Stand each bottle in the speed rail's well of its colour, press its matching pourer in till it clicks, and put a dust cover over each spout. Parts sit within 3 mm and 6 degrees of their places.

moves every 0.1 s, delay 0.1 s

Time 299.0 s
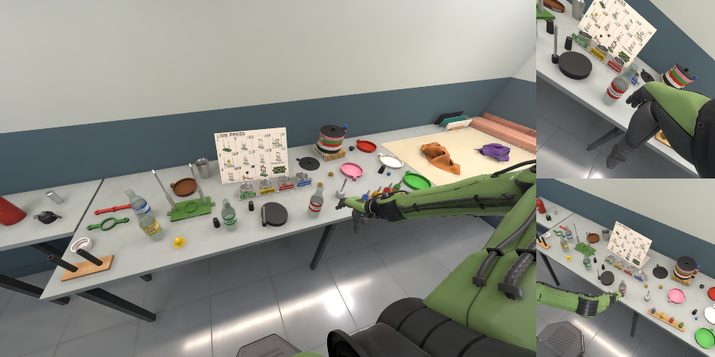C544 R580652352500600500470500595096t515488623i521606624m504606625r487607622e611546291

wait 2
Ri501500500r500489501
Ri502500500m501500500r500458494
Ri502500500m502500500r502437467
Rm502500500r503450448
Rr502479458
Rr501497480
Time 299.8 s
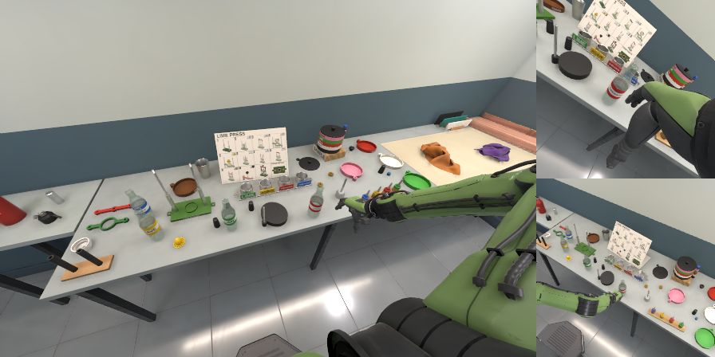C544 R580652352500600500470500595096t515488623i523605624m506606625r489543590e611546291

Rr500499493
Rt500501500i500498501m500499500r500500495
R499497502502500500500t500509501i500488501m500491500
R498492505506501500500t500511501i500486501m500488500
R498487508510502501500t500514501i501489500m500488500
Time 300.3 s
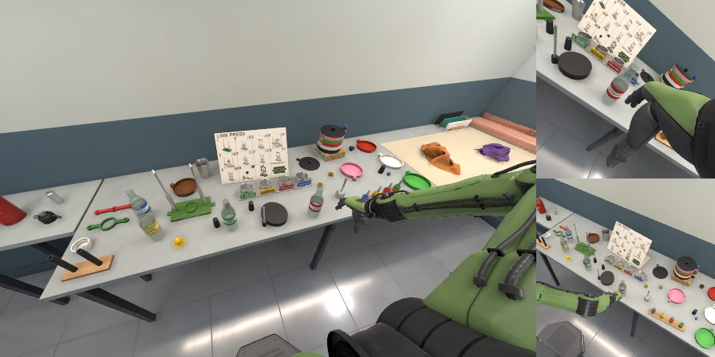C544 R580652352500600501470499595096t515491624i523601626m506604625r490540567e611546291

R497484509513504502500t500512500i501490500m500488500
R497483510514506503500t500513500i500489500m500488500
R496485510514509503500t500506500i500490500m500488500
R496488509512512504500t500505500i500496500m500495500
R496490509511513505500t500504500i500498500m500496500
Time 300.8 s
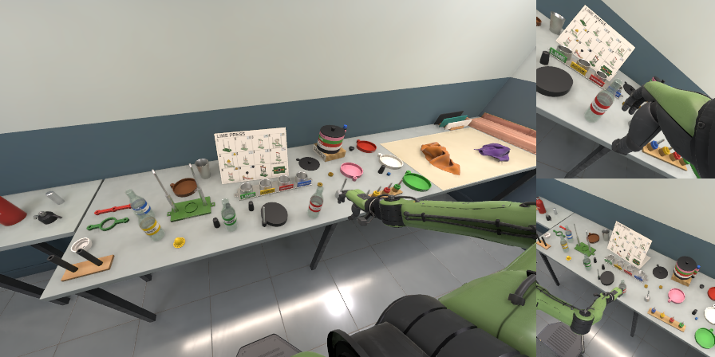C544 R579644359498597524480476595058t515510624i524581626m506583625r490540566e619559276

R496490510510514505500t500499500m500499500
R495491510509515505500t500504500i500496500m500496500r500500499
R495493511507516504500t499500500i500499500m500499500
R494494513506516504500t500506499i500498499m500497499
R493494514503516504500t500501500i500502500m500501500
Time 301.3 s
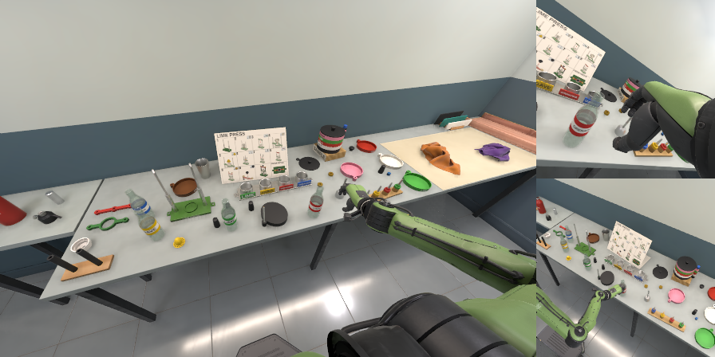C544 R577638365499591541509459591050t515513624i524578626m506578625r490540566e616584264

R493494515501516504500
R492494516498516504500
R490494516495516503500
R488494517492514503500
R487495518489512503500
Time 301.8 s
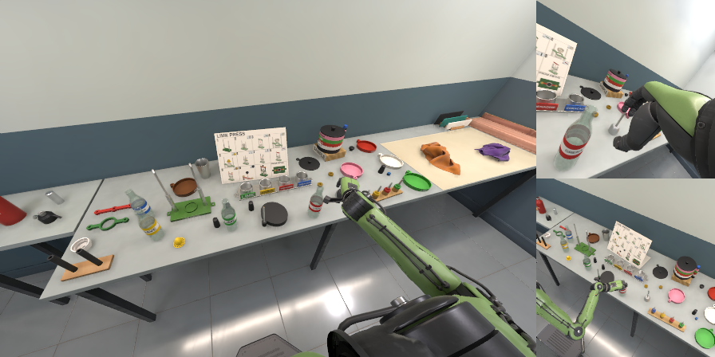C544 R572635373505592538542463583050t515514624i524580626m506579625r490540566e593615272

R486496519486510503500
R485497520484507503500
R485498520484504503500
R485500519485502503500
R488501515489500503500
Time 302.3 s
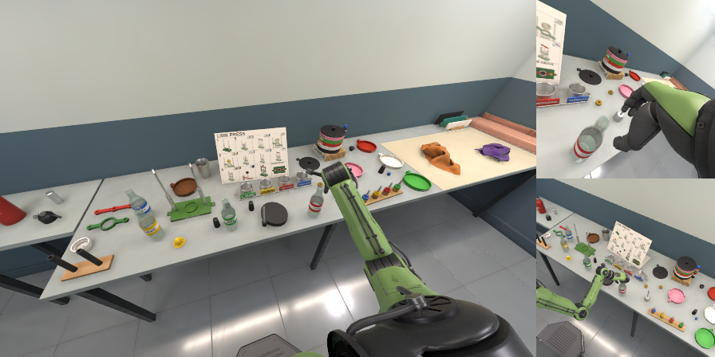C544 R564634382504599513554487583050t515514624i524580626m506579625r490540566e573618290

R490501510493500502500
R494500505496500502500
hold
R500500500500500500500
hold
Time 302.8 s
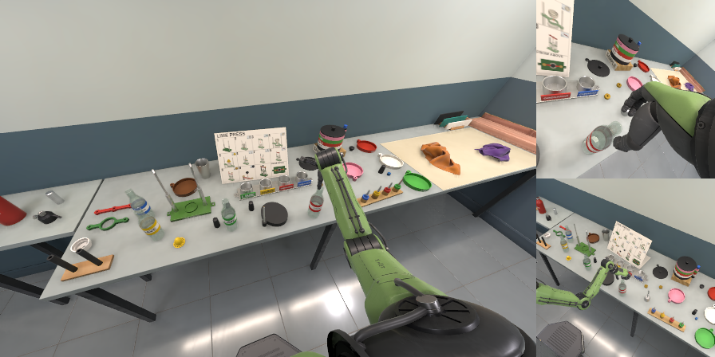C544 R559635386500600500555500584050t515514624i524580626m506579625r490540566e564615299

Rt500501500i500499500m500499500
R501503501t500505500i500495500m500495500
R501508502500499500500
R501513502t500505500i500494500m500495500
R500518502500498500500t500504500i500494500m500495500
R500519502500498500500t500504500i500494500m500495500
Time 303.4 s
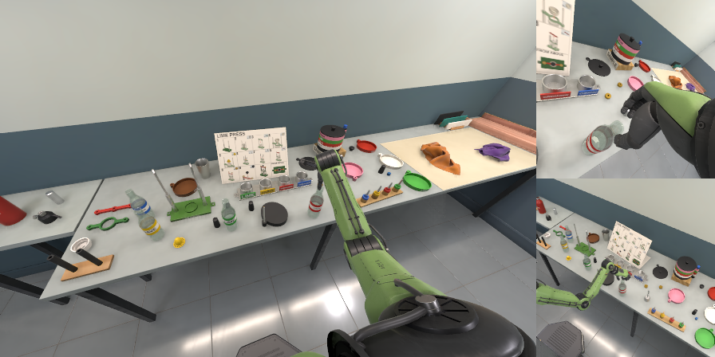C544 R560638387500600500554500584040t515519624i524574626m506574625r490540566e564616298

R500518501500498500500t500504500i500494500m500495500
R500514500t500504500i500494500m500495500
R500510500500499500500t500504500i500494500m500495500
R500506500t500505500i500494500m500495500
Rt500501500m500495500
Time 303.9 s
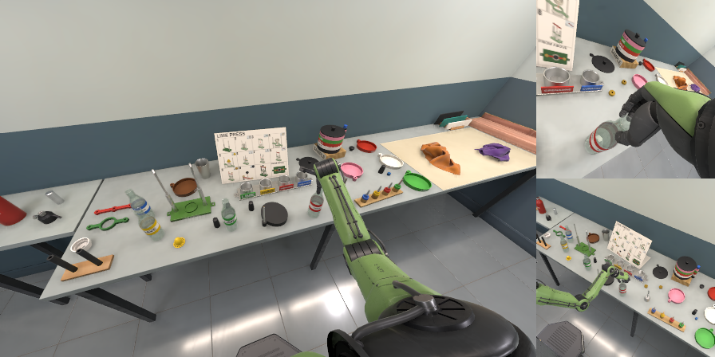C544 R560647388500600500551500586026t515524625i524565626m506566625r490540566e563617296

Rt501507499i499495499m500497499
Rt502521494i498490496m500492496r500500498
Rt503533488i498485494m500487494r500500497
Rt504535486i498484493m500486493r500500497
Ri497483493m499484493r500500497
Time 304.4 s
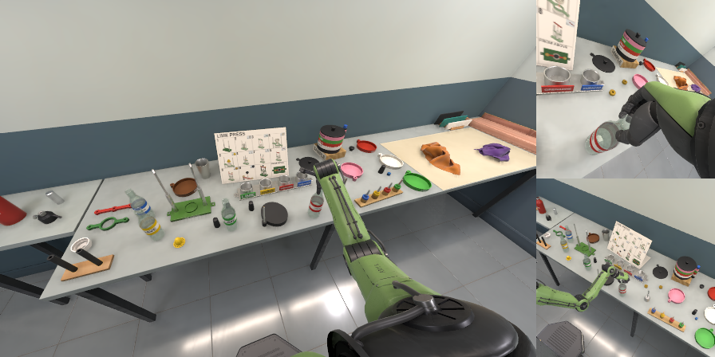C544 R560647388500600500551500586021t515527624i524562625m506563625r490540564e563618296

R500495500i496483494r500500497
R500486500500501500500
R498476503r500501497
R496470506
R493468510500499500500
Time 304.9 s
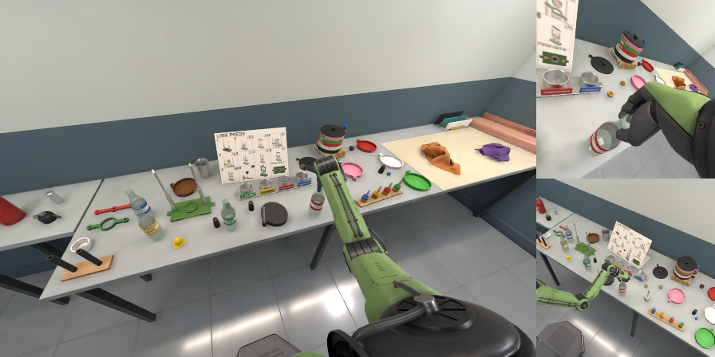C544 R560642388500600500552500585020t515528624i524562626m505564625r490541559e563616298

R491470514500497500500r500501498
R491476513500496500500
R493482510500496500500
R496490506i497482493r500501499
hold
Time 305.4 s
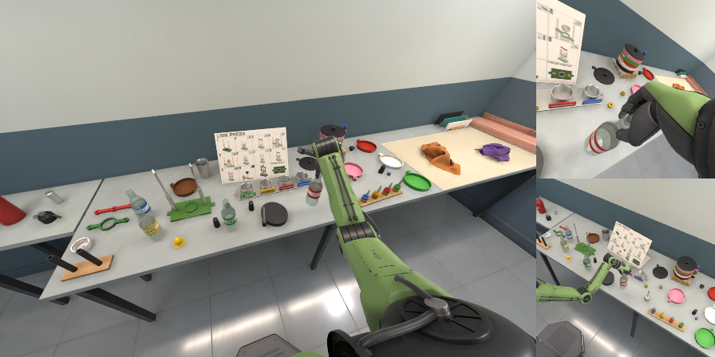C544 R556628394500600500548500588020t515528624i524562626m505564625r490542557e559610306

R500499500
hold
hold
B504500501
B516500505
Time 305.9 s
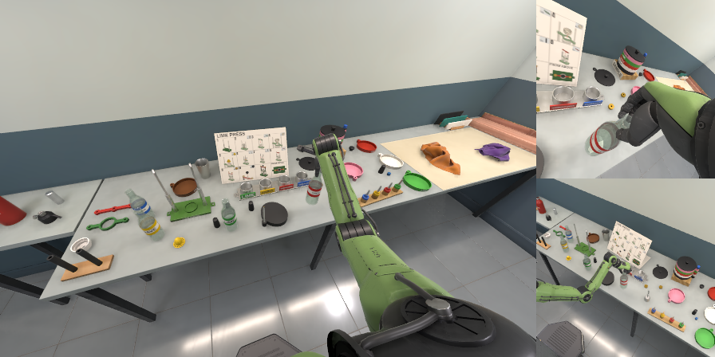C544 R556627395500600500547500588020t515528624i525561626m505564625r490543556e558609307

B531500509
B544501513
B553501516
B557501516
B557501515
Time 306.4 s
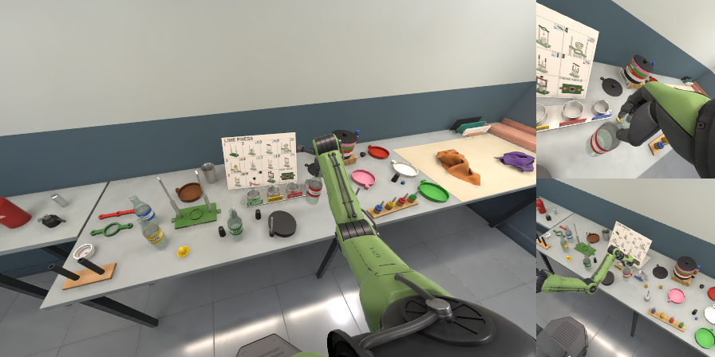C544 R555627395500600500547500588020t515528624i525561626m505564625r490543556e558609307

B552501515
B543501512
B530500508
B516500504
hold
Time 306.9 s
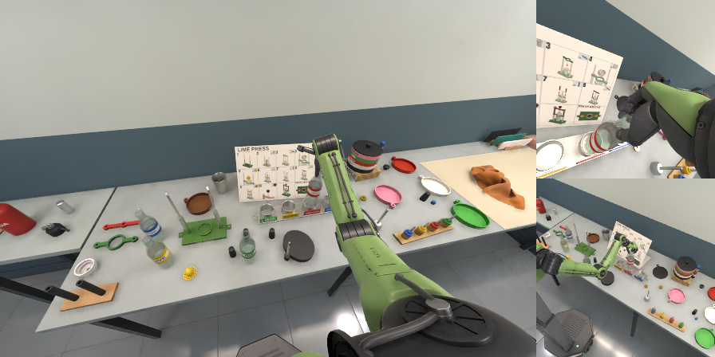C544 R556628394500600499547501588020t515528624i525561626m505564625r490543556e559609305

hold
hold
hold
hold
hold
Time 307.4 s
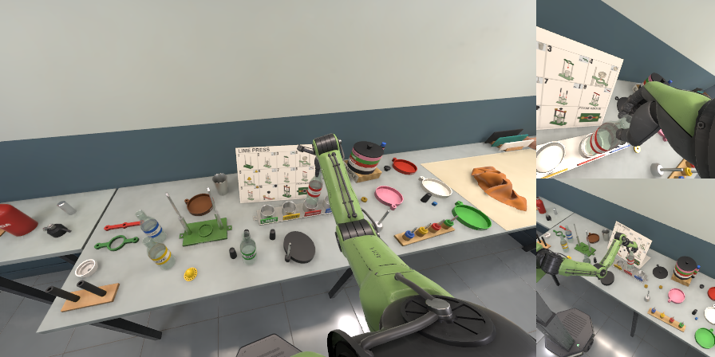C544 R556627395500600500547500588020t515528624i525561626m505564625r490543556e559609308

hold
hold
hold
R500501501
R501508502
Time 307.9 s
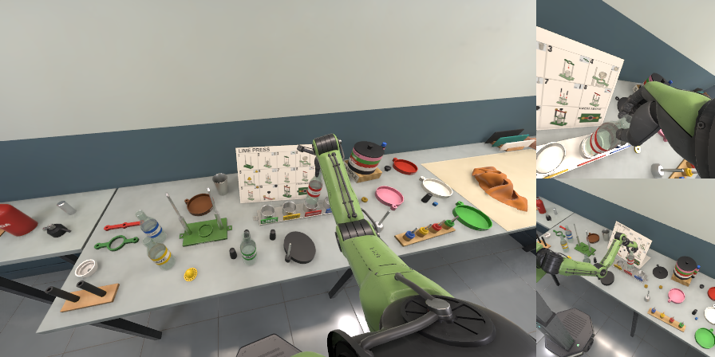C544 R556627395500600500547500588020t515528624i525561626m505564625r490543556e559609307

R502514501
R501516500
R500515500501499500500
R499515499
R499517499500499500500
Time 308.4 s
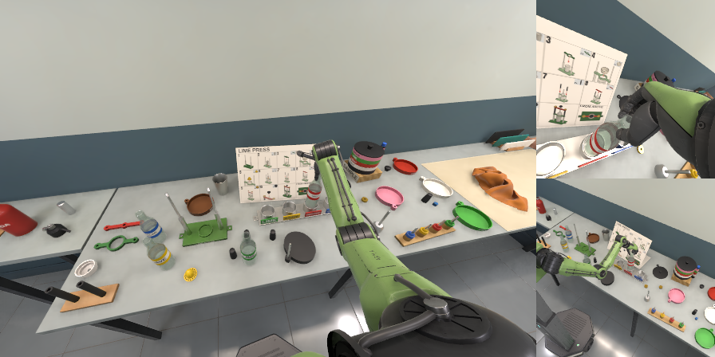C544 R556634395500600500547500588020t515528624i525561626m505564625r490543556e559611305

R499518499
R499518498500499500500
R499516498500498500500
R499512499
R500506499
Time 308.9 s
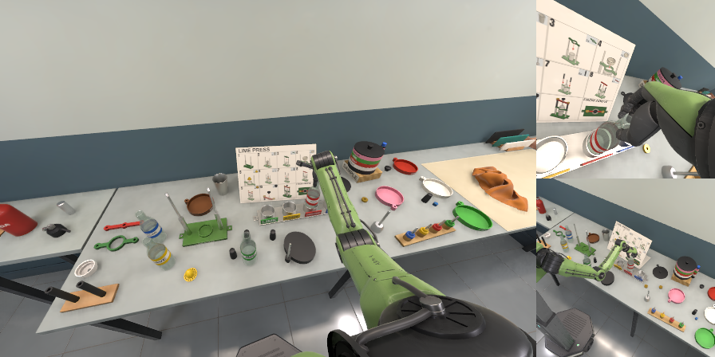C544 R556644395500600500545500590020t515528624i525561626m505564625r490543556e559614302

Ri495482493m500483492
hold
R500501500
Rt503525492i498486495m500487495
Rt501509498i500495499m500496499
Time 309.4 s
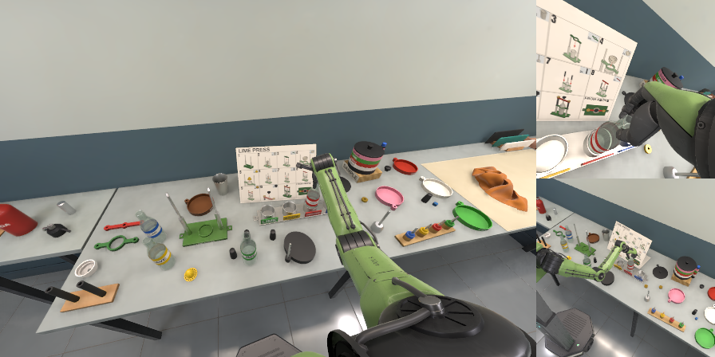C544 R556645395500600500544500590020t515528624i523562626m506564625r490543556e559615301

R500498500t500499500i501501500m500501500
R500492500t500498500i500502500m500502500
R500485501500501500500t500498500i500503500m500503500
R500479502t500497500i499504500m500504500
R499478504500501500500t500490500i500513500m500511500r500498504
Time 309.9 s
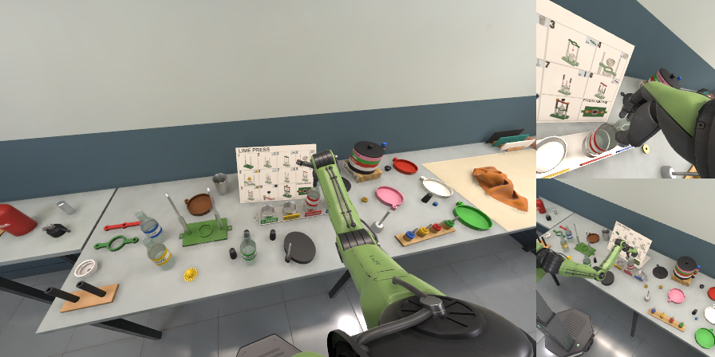C544 R556641395500600500545500589027t515524624i524565626m506567625r490543556e559614302

R498481512500499500500t500490500i500514500m500512500r500497506
R498486520500497500500r500498507
R498492522500496500500r500500506
R498496519500497500500i500501499r500500504
R499498511500498500500
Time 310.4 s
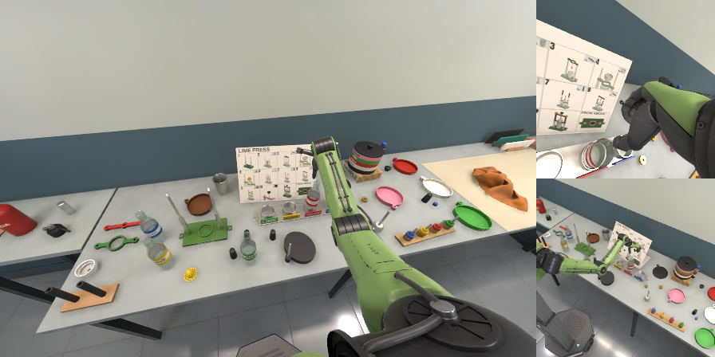C544 R555633403500600500542500591050t515514624i524579626m506579626r490540564e556607309

hold
hold
hold
hold
B500500502
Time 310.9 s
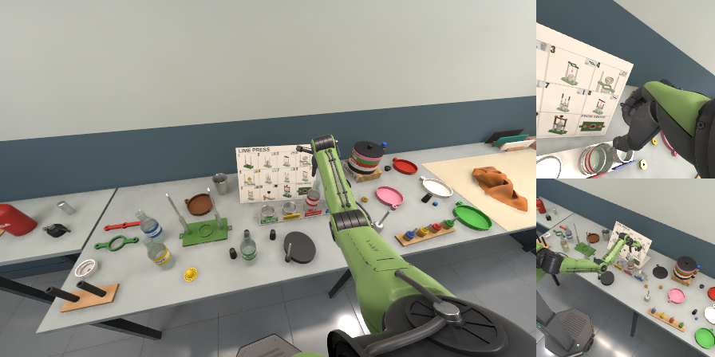C544 R555633405500600500541500591051t515514624i524579625m506579626r490540566e555605312

B500500509
B500500519
B500500530
R498500500 B500500539
B500500547
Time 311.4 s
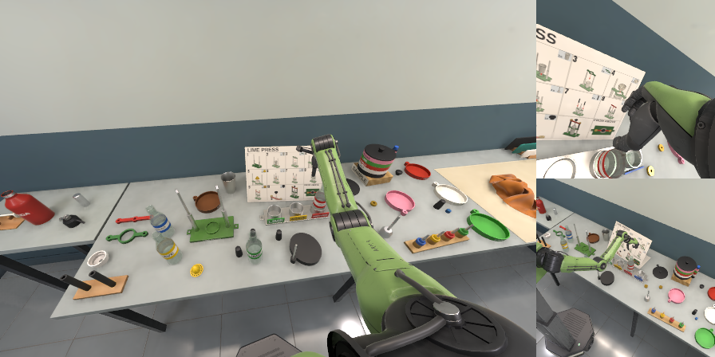C544 R555633405500600500541500591051t515514624i524579625m506579626r490540566e554605312

R498500500 B500500554
B500500561
B500500567
R499499500 B500500572
B500500576
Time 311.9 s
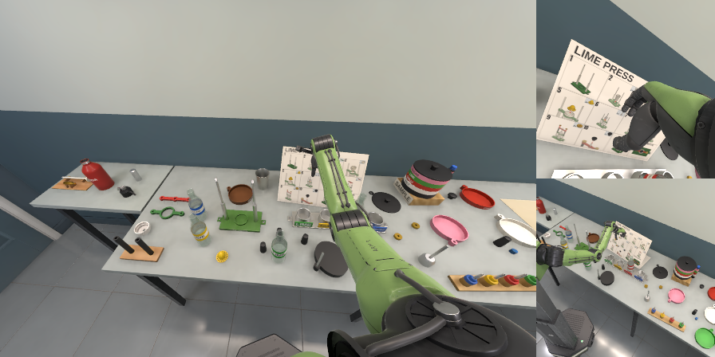C544 R555633405500600500541500591051t515514624i524579625m506579626r490540566e554605312

B500500579
R499500500 B500500580
B500500580
B500500579
B500500576
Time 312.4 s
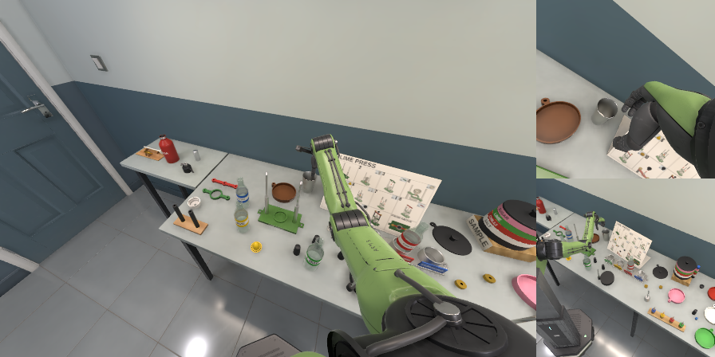C544 R555633405500600500540500591051t515514624i524579625m506579626r490540566e557605310

B500500573
B500500568
B500500562
B500500555
B500500548
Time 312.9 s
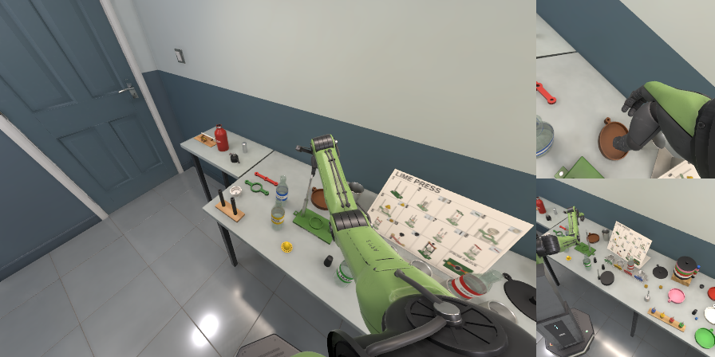C544 R555633405500600500540500591051t515514624i524579625m506579626r490540566e557605311

R501500499 B500500539
B500500530
B500500520
R501499500 B500500511
hold
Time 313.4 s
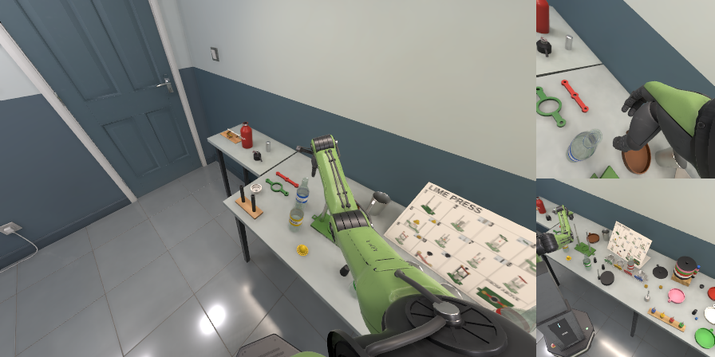C544 R555633405500600500541500591051t515514624i524579625m506579626r490540566e555605311

hold
R500500500
hold
hold
R495501492
R491502484
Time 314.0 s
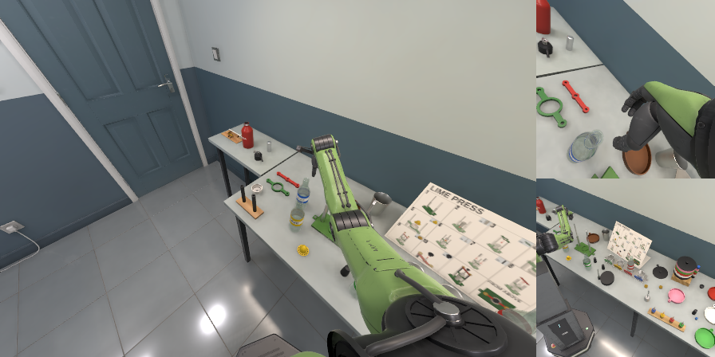C544 R555633405500600500541500591051t515514624i524579625m506579626r490540566e555605312

R486502475500499500500
R482503469500498500500
R479504464500496500500
R477504462500495500500
R476505461500494500500
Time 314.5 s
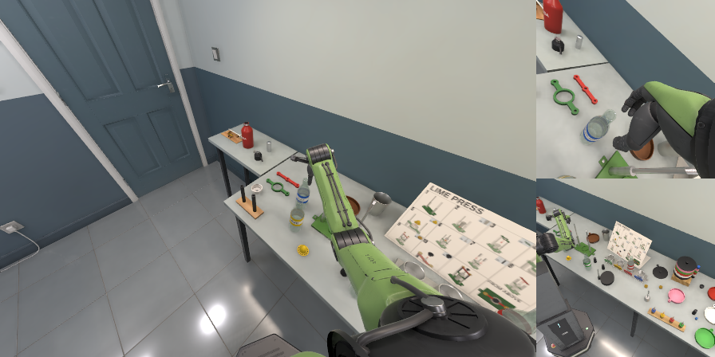C544 R547634391500600500538500593051t515514624i524579625m506579626r490540566e556615302

R477505461499493500500
R479504465499493500500
R482503471499494500500
R486503479499495500500
R490502486500496500500
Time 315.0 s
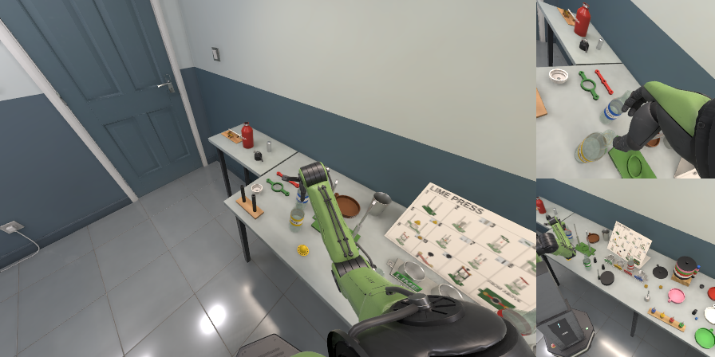C544 R537636371500600500526500596051t515514624i524579625m506579626r490540566e555625288

R495501493500498500500
R498501498
hold
hold
hold
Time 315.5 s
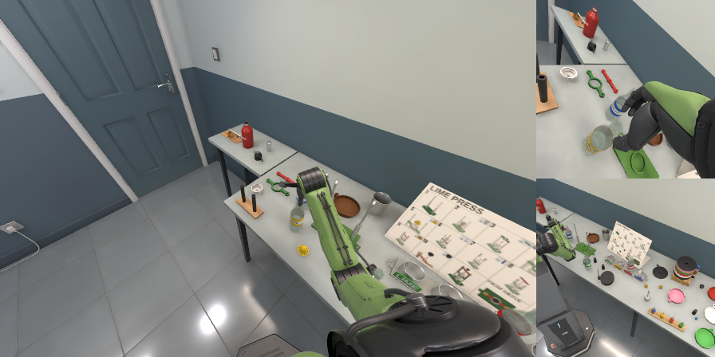C544 R534637367500600500523500597051t515514624i524579625m506579626r490540566e555627285

hold
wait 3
R499504500t500506500i500495500m500495500
R499509501500499500500
R500513501i500495500m500495500
R500515500500499500500t500504500i500496500m500495500
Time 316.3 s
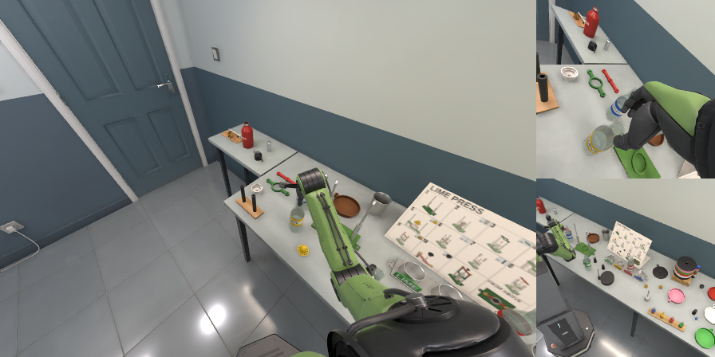C544 R534639367500600500522500598043t515518625i524575625m506576626r490540566e555628285

R500515500500499500500t500504500i500496500m500495500
R500514500500499500500t500504500i500496500m500495500
R499510500500499500500t500504500i500496500m500495500
R499507500t500505500i500496500m500495500
R500504500t500505500i500496500m500495500
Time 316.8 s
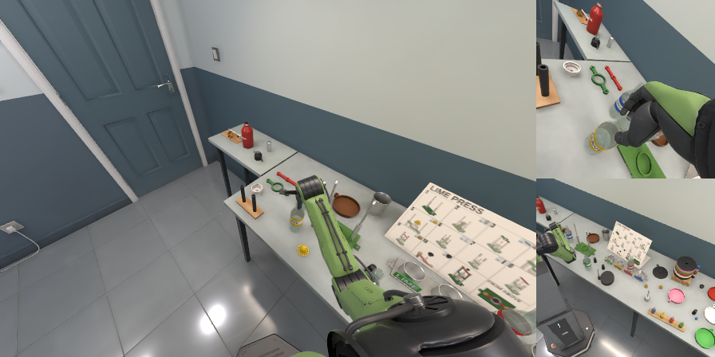C544 R534646368500600500520500598031t515523625i524569625m506568626r490540566e555629282

Rt500505500i500496500m500495500
Rt500500499i500496500m500500499
Ri500496500
Rt500507498i500498499m500496498
Rt501521495i499494498m500490497r500500498
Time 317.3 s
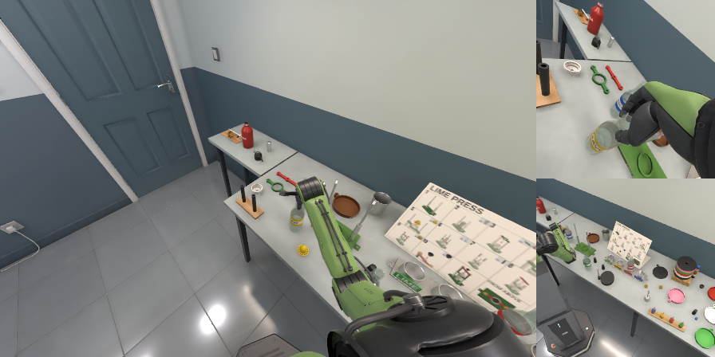C544 R534647368500600500520500598025t515525624i524564625m506566625r490540566e555629281

R500498500r500500497
R500489500t501520495i499492498m500490497
R500478500500501500500t502522493i498490497m500487495r500500497
R500466501500503500500t502525491i498488496m500485494r500500497
R502458503500505500500
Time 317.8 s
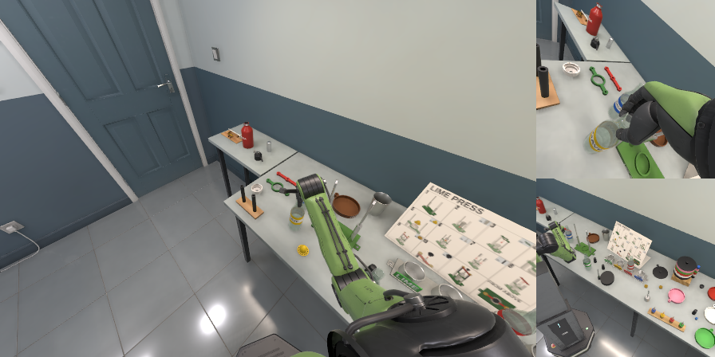C544 R534643367500600500521500598021t516529624i524564625m506565626r490540562e555628283

R507453507500506500500t502528489i498486495m499484493r500501497
R512452511500508500500t503531488i498485495m499482492
R519456517500510500500t503532486i497484494r500501497
R525462521500512500500m499482491r500501498
R532470524500513500500
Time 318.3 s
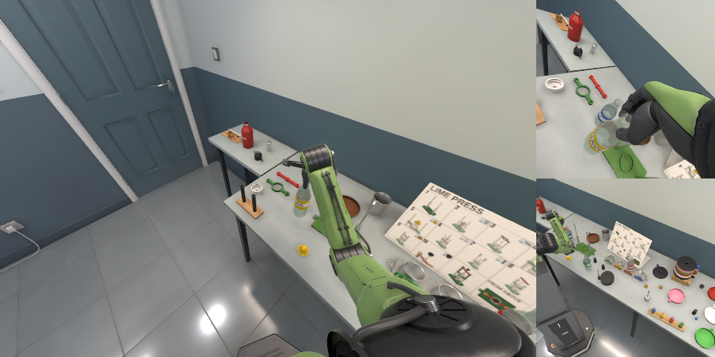C544 R539619373500600500534500594020t516529624i524564625m507565626r490541558e555618298

R537478526500513500500
R541489527500514500500t503532487r500501499
R543497526500513500500
R545505523501513499500
R545512520501512499500
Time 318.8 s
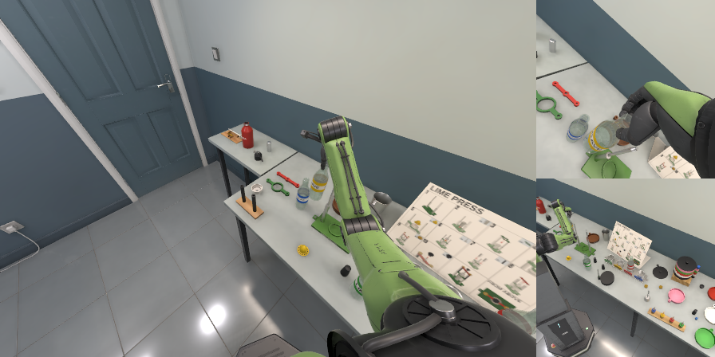C544 R559609387500600499557501582020t516529624i524564625m507564625r490543556e562605310

R545519516501512500500
R544522512501511500500
R539524507501510499500
R532524502501509500500
R523520498500507500500
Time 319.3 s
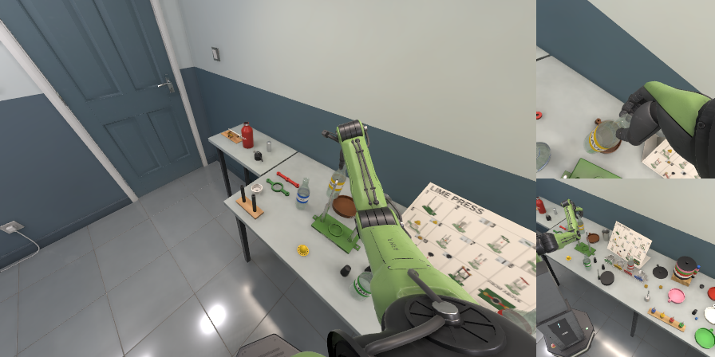C544 R584621395500600500574500567020t516529624i524564625m507564625r490543556e571600309

R514513496500505500500
R507506496
R502501498
hold
R499499499500500500500t504532487i498485495m498481491
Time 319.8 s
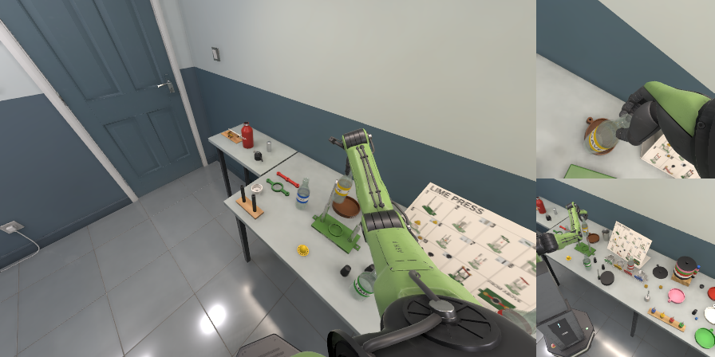C544 R590626394500600500579500562020t516529624i524564625m507564625r490543556e573600308

hold
R500499500 B493500492
B482500477
R502498497 B469501461
R504496493 B459502447
